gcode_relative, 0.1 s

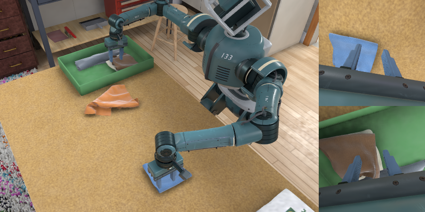R 386 -478 84, 11 1 -99, 99 4 11, 48. L 553 304 91, -3 0 -100, 100 0 -3, 46. Base. Camera 871 787 999, -37 -62 -69, -86 51 1

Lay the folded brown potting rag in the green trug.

T1 G91 G1 X-2.0 Y0.0 Z-7.9
